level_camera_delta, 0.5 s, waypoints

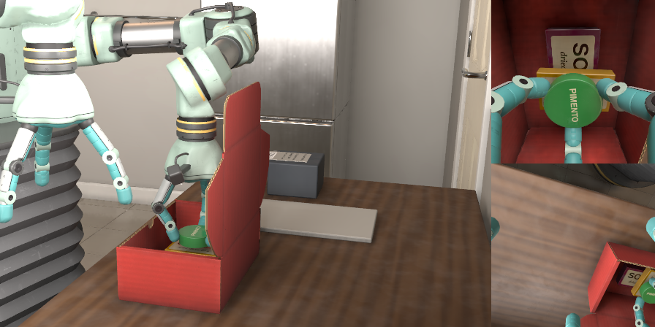R -227 241 770, 0 100 0, 50 0 87, 142, tips 0 -82 147, 71 41 147, -71 41 147. L -70 358 956, 0 100 0, -97 0 -26, 50, tips 0 33 146, 29 -16 146, -28 -16 146. Base. Camera 1205, 0 25 97, 100 -2 0

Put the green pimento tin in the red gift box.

R500500500500500500500 L500511500500500500485t500488496i486510495m515510494 B500500500
